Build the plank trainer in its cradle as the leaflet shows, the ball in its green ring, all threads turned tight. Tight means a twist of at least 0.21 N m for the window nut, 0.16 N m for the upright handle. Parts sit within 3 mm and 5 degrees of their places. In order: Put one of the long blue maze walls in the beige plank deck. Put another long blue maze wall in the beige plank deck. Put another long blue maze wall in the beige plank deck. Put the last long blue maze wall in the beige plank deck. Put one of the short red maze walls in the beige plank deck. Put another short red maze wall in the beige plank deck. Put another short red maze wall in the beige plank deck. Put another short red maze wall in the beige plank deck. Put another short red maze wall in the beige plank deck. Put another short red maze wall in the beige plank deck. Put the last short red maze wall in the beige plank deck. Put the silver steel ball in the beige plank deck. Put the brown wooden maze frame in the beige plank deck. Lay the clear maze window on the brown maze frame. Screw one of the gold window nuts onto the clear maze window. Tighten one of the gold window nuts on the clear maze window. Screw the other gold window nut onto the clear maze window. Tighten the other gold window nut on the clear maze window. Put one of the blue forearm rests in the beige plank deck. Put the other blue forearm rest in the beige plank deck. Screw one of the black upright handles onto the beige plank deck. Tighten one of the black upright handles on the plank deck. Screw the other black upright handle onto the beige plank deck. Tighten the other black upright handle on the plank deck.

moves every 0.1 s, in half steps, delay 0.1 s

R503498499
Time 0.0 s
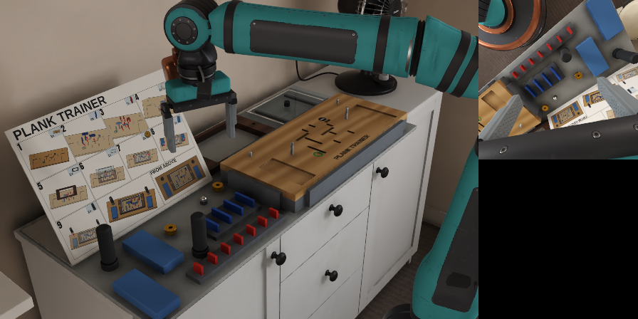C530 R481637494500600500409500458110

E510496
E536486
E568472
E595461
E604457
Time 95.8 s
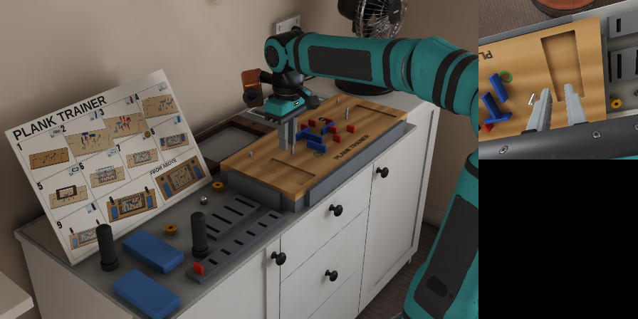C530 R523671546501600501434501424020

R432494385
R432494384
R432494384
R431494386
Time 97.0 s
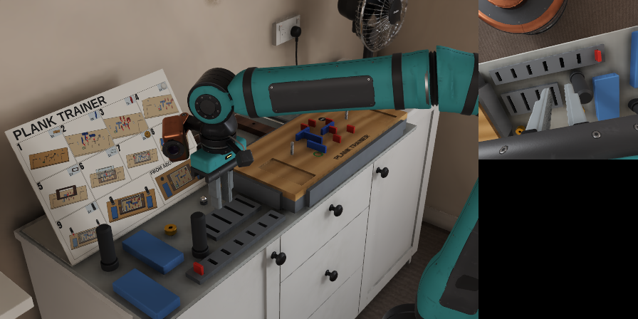C530 R486669485501600501434501424020

R451564416
R467592444
R484596472
R495578488
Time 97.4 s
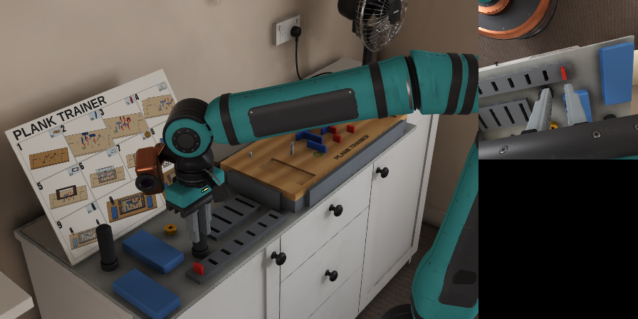C530 R477681471501600501434501424020

R500544497
R502518499
hold
hold
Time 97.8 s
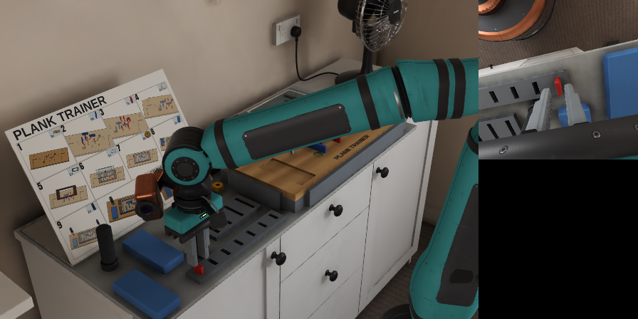C530 R477689470500600500434501424020

hold
hold
hold
R503498500
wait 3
R502510499
R500522500
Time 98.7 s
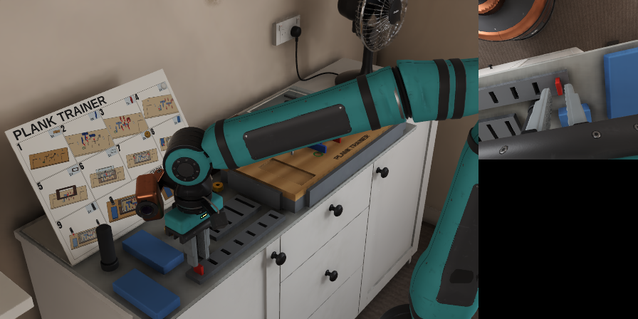C530 R477689470500600500434500424020

R500530500
R500526500
R502516499
R503506500
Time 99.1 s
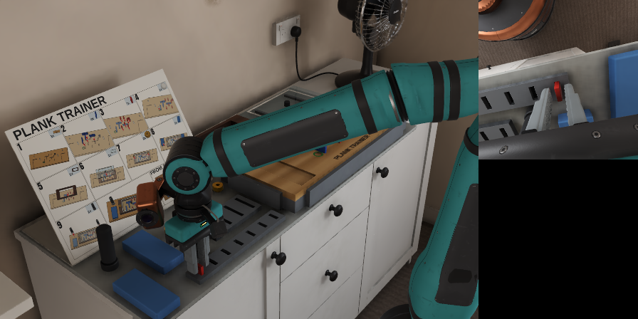C530 R477694470500600500434500424020

hold
R503498500500500500480
hold
R502498499
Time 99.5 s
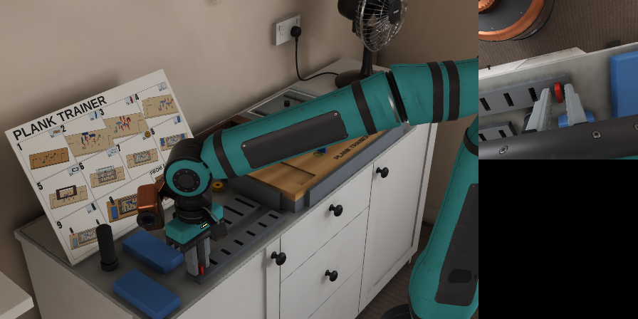C530 R477695471500600500434500424010

hold
R503492500
R503470500
R503440500
R503406500
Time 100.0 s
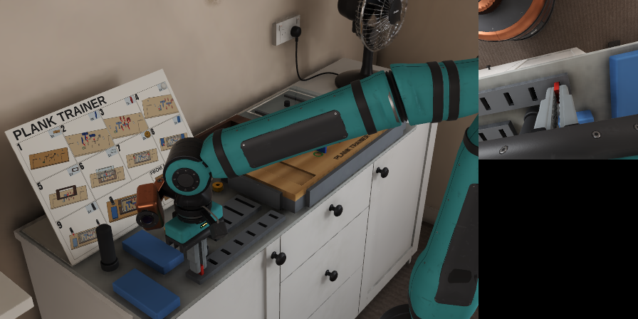C530 R477693471500600500434500424006

R505386503
R514384519500494500500
R528394542500486500500
R542424572500478500500
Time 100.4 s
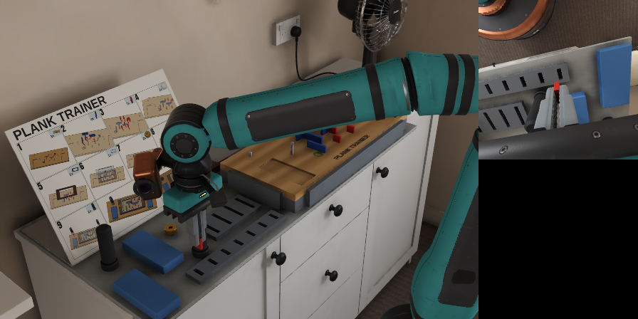C530 R477675472500600500435500424006

R555454592500470500500
R563482605500466500500
R567496609502466499500
R566502610502466499500
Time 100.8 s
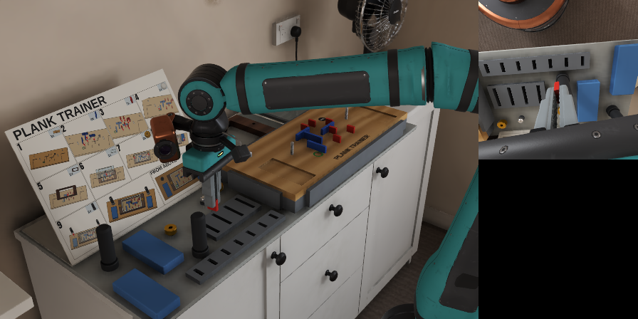C530 R488665489499600499451499413006

R566502610504466498500
R565502611502464499500
R566502612504464499500
R566502611502464499500
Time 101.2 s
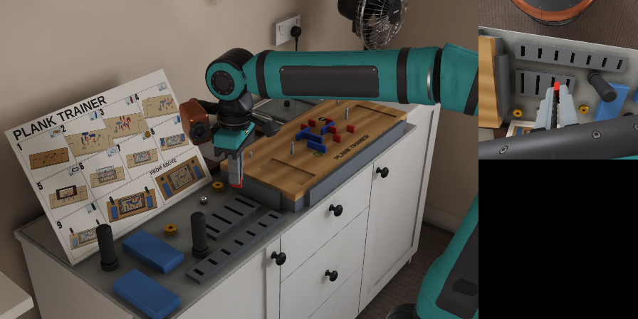C530 R498665506499600499468499405006

R567504611504464499500
R567504610502464500500
R567504611502466498500
R564502612502466498500
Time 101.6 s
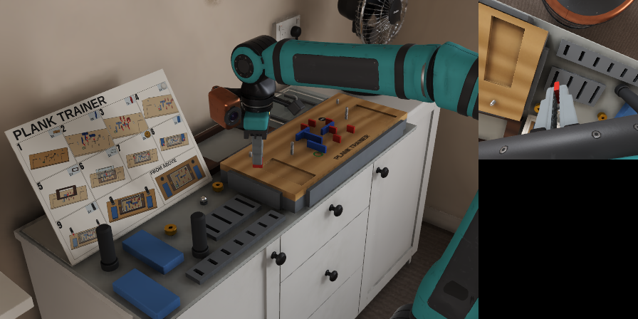C530 R511666529499600499493499400006

R566502611502466498500
R565502610502464498500
R567504611502464498500
R566504612502464498500
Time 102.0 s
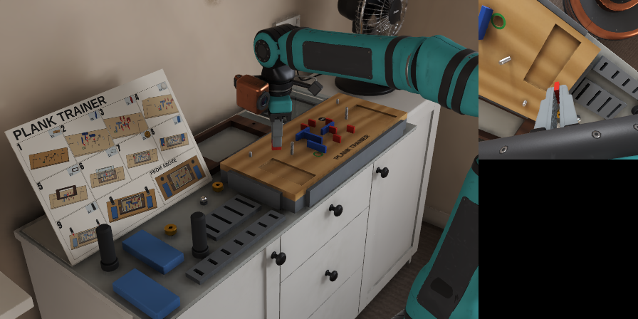C530 R521666547499600499512499401006

R567504612502464499500
R566502611503466499500
R566502611503466497500
R566502611502466496500
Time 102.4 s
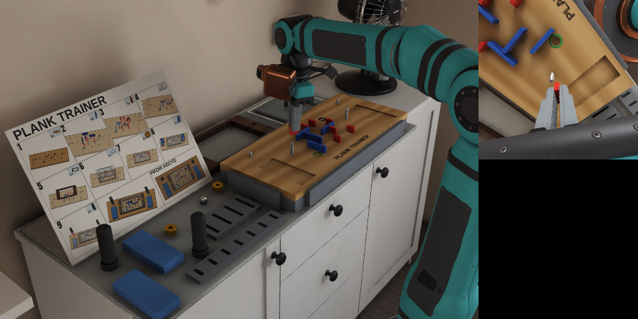C530 R533667567499600499534500406006

R565502611501464498500
R566504610501464498500
R565504611503464499500
R566504610501466498500
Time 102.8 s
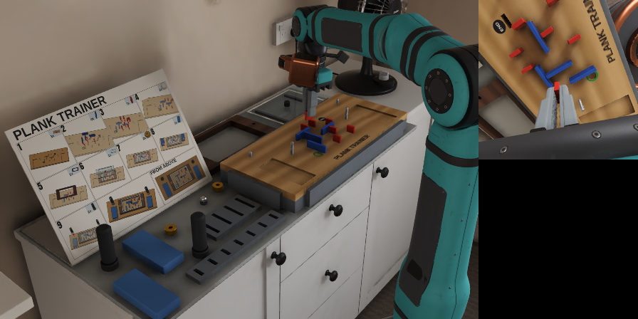C530 R546667589499600499556500417006

R563508610501466498500
R558532598501470499500
R549556581501474499500
R531570550501484499500
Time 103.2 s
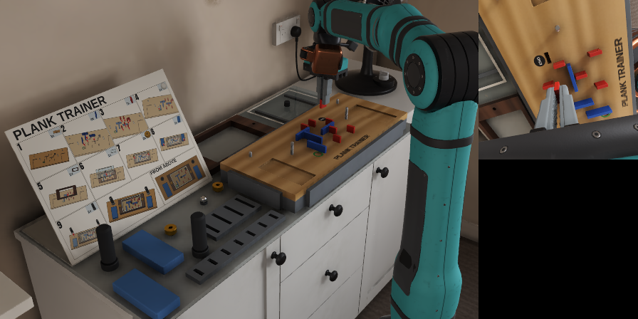C530 R556669606499600499570500429006

R514566523
R501544504
hold
R499504498
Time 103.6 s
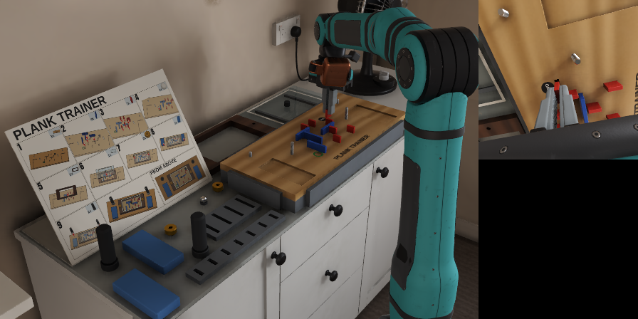C530 R560681613500600500575500434006

hold
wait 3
R497498497
hold
hold
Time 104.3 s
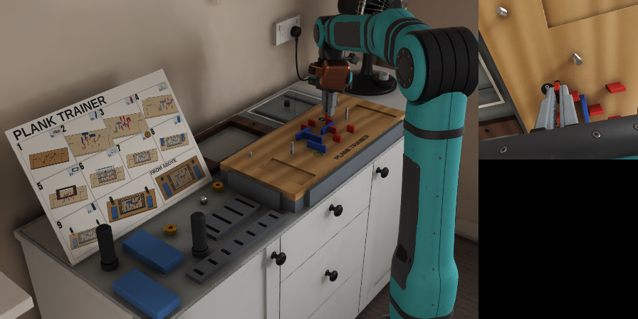C530 R559681613500600500575500434006

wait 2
R500502497
R499506496
R499510496
R500510497
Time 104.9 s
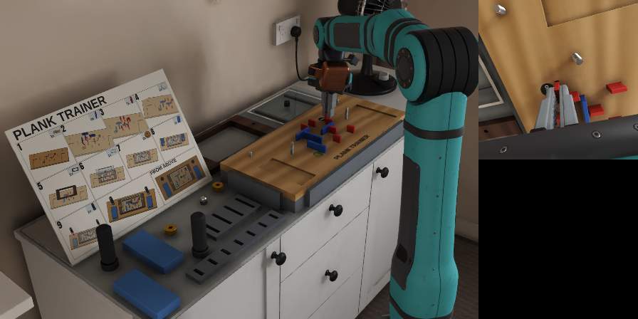C530 R559682613500600500575500434006

R500512497
R499512498500498500500
R500512497
hold
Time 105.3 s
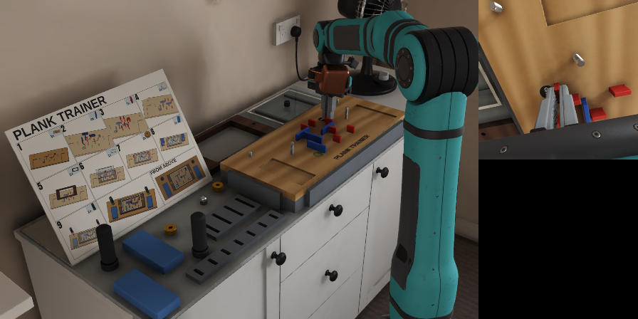C530 R559685613500600500575500434006

hold
hold
R500498497500500500510
R500498497500500500509
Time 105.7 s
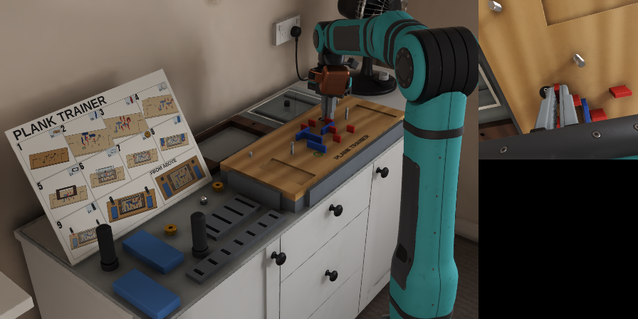C530 R559685612500600500576500434006

hold
R499498498
R499490498
R496462495
R486438486
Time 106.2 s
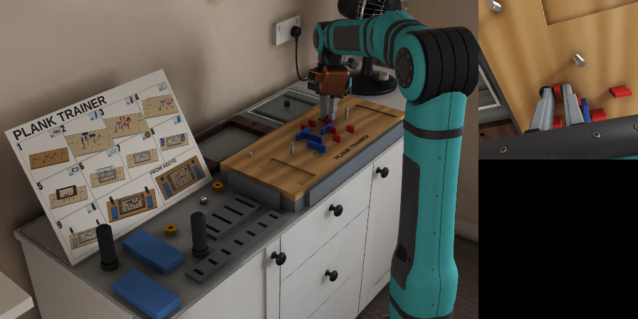C530 R559685612500600500576500434015

R460436461
R433454436
R413478416
R408492410
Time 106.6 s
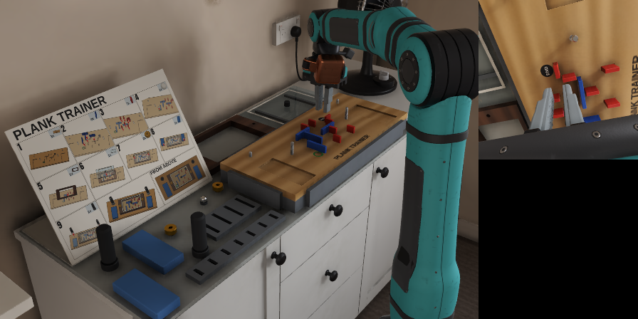C530 R553675607500600500576500434015

R404502409
R404504408500500500517
R405504408
R406502408
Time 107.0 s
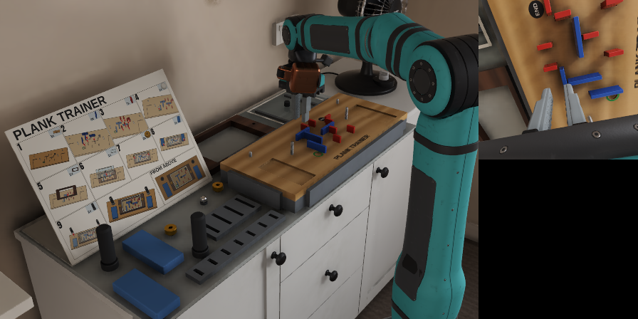C530 R536675591501600500575500434029

R405502408
R404502409
R404504409
R405504408
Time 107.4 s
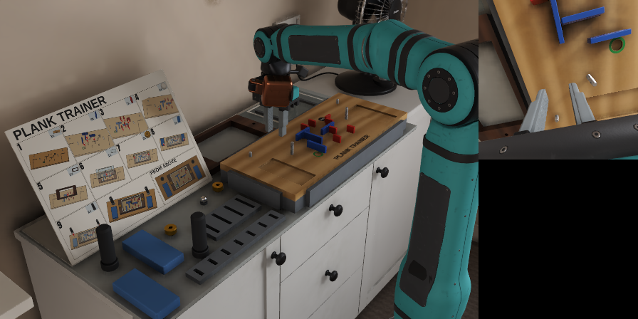C530 R519675575501600501575500434032

R405504408
R405504408
R405504408
R405504408
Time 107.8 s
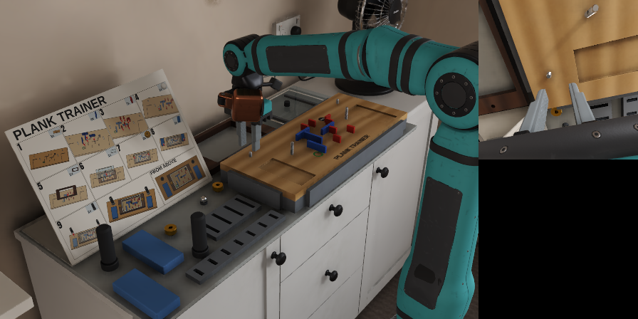C530 R502676558501600501575500434032

R406502410
R409510413
R419536420
R435560435
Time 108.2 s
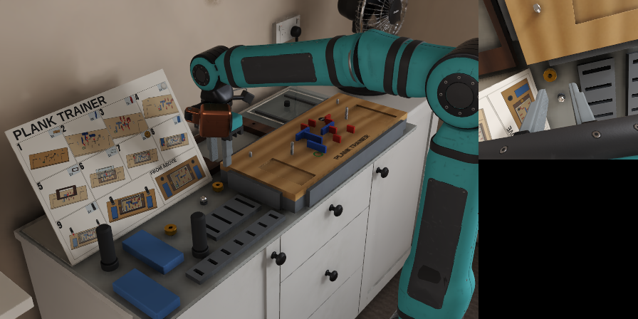C530 R485677542501600501575500434032

R462572462
R483562483
R499540496
hold
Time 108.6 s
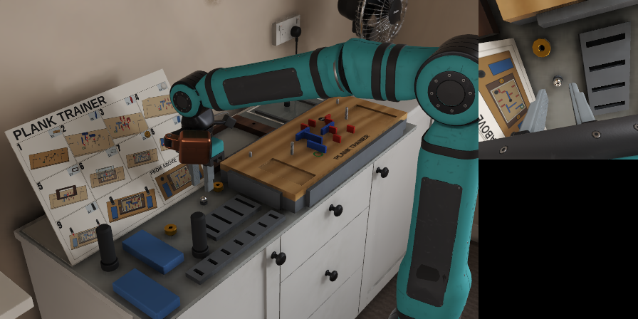C530 R476689534501600500575500434032

hold
hold
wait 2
R503498500
R504498502
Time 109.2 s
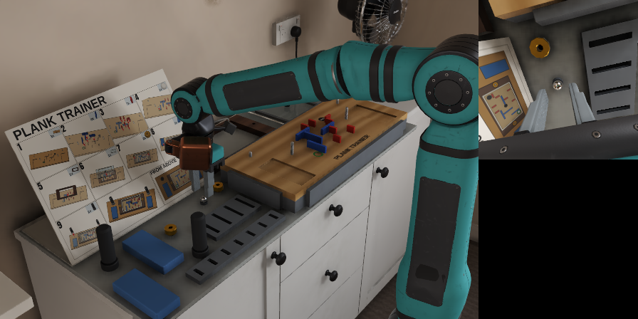C530 R476691534500600500575500434032

hold
hold
hold
R501508499
R501520499
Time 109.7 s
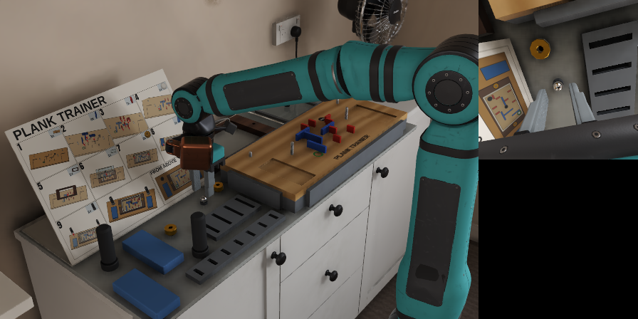C530 R476691534500600500575500434032

R501528499
R504526499
R504516499
hold
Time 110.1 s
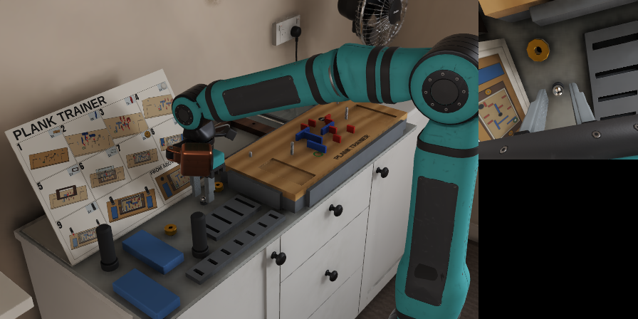C530 R476696534500600500575500434032

R501498499
R501496499500500500468
hold
hold
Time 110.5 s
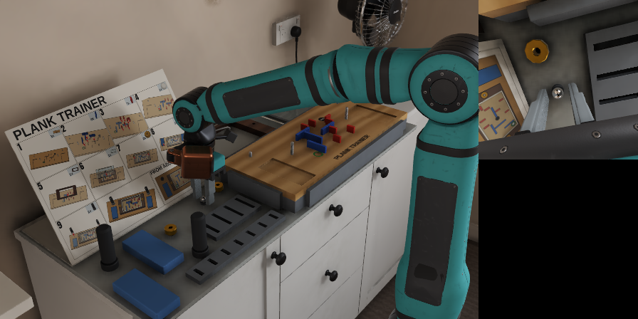C530 R476697534500600500575500434020

hold
R501494499
R504468499
R510436502
R533412513
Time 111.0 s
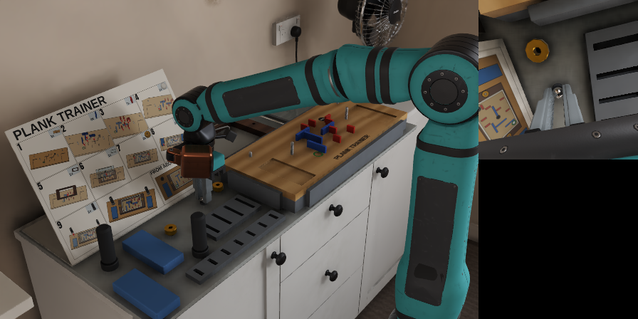C530 R476695534501600500575500434014

R562412527
R593432541
R611456549
R620474553
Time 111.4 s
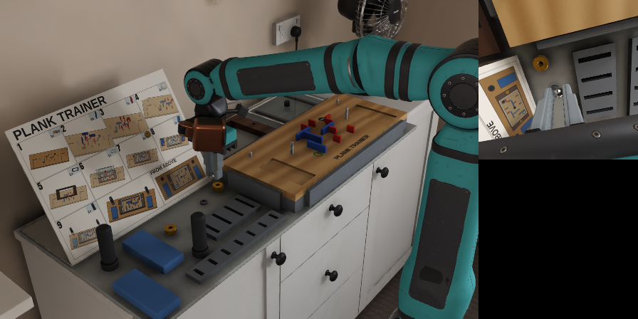C530 R485681538500600500576500434014

R622480555
R623478555
R623478555
R625478554
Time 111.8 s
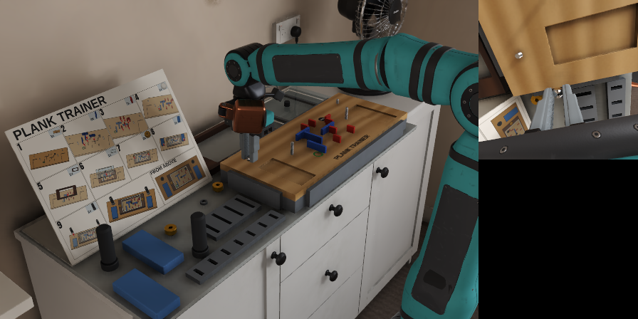C530 R506677548499600499576500435014

R623480556
R624480555
R622484554
R614506551
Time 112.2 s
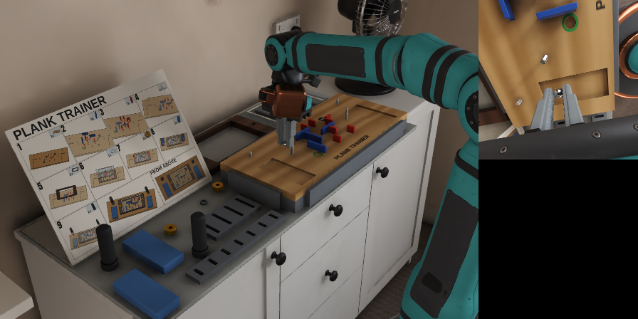C530 R528673558499600500576500435014

R599534545
R566558529
R533564512
R510546502
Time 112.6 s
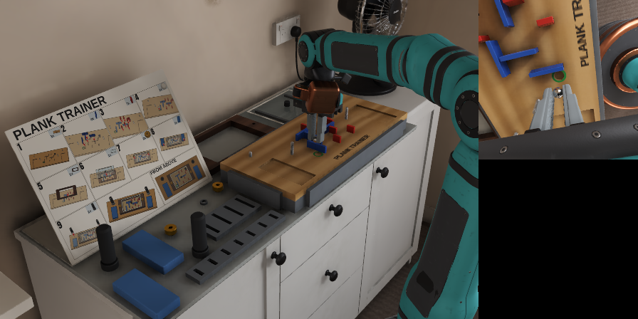C530 R546677566499600500576500434014

R502522499
hold
hold
hold
